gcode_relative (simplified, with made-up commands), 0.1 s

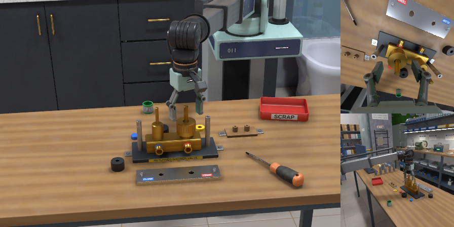R 831 -326 120, -1 0 -100, 37 -93 -1, 70. Base. Camera 2130 -461 798, -89 6 -46, 8 100 -2

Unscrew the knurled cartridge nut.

G91 G1 X-0.2 Y0.8 Z-7.6
